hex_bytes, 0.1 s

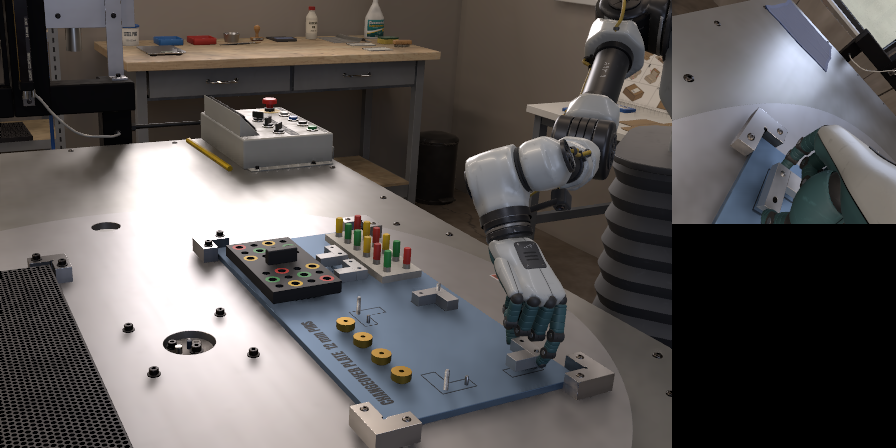R 264 497 969, -7 100 -3, 42 1 -91, 29, tips 15 17 124, 16 76 125, 6 45 62, -10 43 56, -22 41 51. Base. Camera 533, 1 33 94, 100 -4 0

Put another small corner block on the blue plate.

8077FD820800800800DB2800800800800800800800800800800800800800800800800800800
